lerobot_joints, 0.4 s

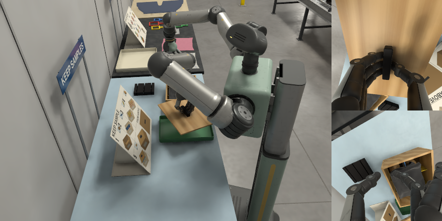R joints 134 45 -148 73 -76 34 -74, 573 -499 203, 1 0 -100, -100 -1 -1, 27, tips 0 -23 145, 23 103 129, 0 22 147, -23 99 132. L joints 125 2 -106 116 -59 25 71, 356 -68 157, -2 -3 -100, 73 69 -4, 12, tips 0 16 144, 23 -14 146, 0 -14 146, -23 -13 146. Torso joints 685. Base. Camera 34 1068 1052, 28 -75 -60, -95 -32 -5
{"right_j1.pos": 133.7, "right_j2.pos": 45.4, "right_j3.pos": -147.7, "right_j4.pos": 72.5, "right_j5.pos": -76.1, "right_j6.pos": 34.3, "right_j7.pos": -74.1, "right_grip.pos": 22, "right_thumb_x.pos": 0.0, "right_thumb_y.pos": -23.2, "right_thumb_z.pos": 145.3, "right_index_x.pos": 23.0, "right_index_y.pos": 102.6, "right_index_z.pos": 128.8, "right_middle_x.pos": 0.0, "right_middle_y.pos": 21.7, "right_middle_z.pos": 146.9, "right_ring_x.pos": -23.0, "right_ring_y.pos": 99.0, "right_ring_z.pos": 132.3, "left_j1.pos": 124.7, "left_j2.pos": 1.6, "left_j3.pos": -105.6, "left_j4.pos": 116.3, "left_j5.pos": -59.0, "left_j6.pos": 25.0, "left_j7.pos": 70.7, "left_grip.pos": 9, "left_thumb_x.pos": 0.0, "left_thumb_y.pos": 16.0, "left_thumb_z.pos": 144.0, "left_index_x.pos": 23.0, "left_index_y.pos": -13.6, "left_index_z.pos": 146.4, "left_middle_x.pos": 0.0, "left_middle_y.pos": -13.6, "left_middle_z.pos": 146.1, "left_ring_x.pos": -23.0, "left_ring_y.pos": -13.4, "left_ring_z.pos": 146.3, "t1.pos": 684.9, "forward.pos": 0.0, "left.pos": 0.0, "turn_left.pos": 0.0}

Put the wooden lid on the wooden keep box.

{"right_j1.pos": 133.8, "right_j2.pos": 45.4, "right_j3.pos": -147.6, "right_j4.pos": 72.8, "right_j5.pos": -76.2, "right_j6.pos": 34.2, "right_j7.pos": -73.9, "right_grip.pos": 21, "right_thumb_x.pos": 0.0, "right_thumb_y.pos": -23.1, "right_thumb_z.pos": 145.3, "right_index_x.pos": 23.0, "right_index_y.pos": 102.4, "right_index_z.pos": 128.9, "right_middle_x.pos": 0.0, "right_middle_y.pos": 21.4, "right_middle_z.pos": 146.9, "right_ring_x.pos": -23.0, "right_ring_y.pos": 103.1, "right_ring_z.pos": 128.6, "left_j1.pos": 124.9, "left_j2.pos": 1.7, "left_j3.pos": -105.4, "left_j4.pos": 116.4, "left_j5.pos": -59.1, "left_j6.pos": 25.1, "left_j7.pos": 70.8, "left_grip.pos": 0, "left_thumb_x.pos": 0.0, "left_thumb_y.pos": -11.8, "left_thumb_z.pos": 128.8, "left_index_x.pos": 23.0, "left_index_y.pos": 2.6, "left_index_z.pos": 139.7, "left_middle_x.pos": 0.0, "left_middle_y.pos": 1.7, "left_middle_z.pos": 139.6, "left_ring_x.pos": -23.0, "left_ring_y.pos": 3.3, "left_ring_z.pos": 139.4, "t1.pos": 685.0, "forward.pos": -1.4, "left.pos": -28.9, "turn_left.pos": -13.5}
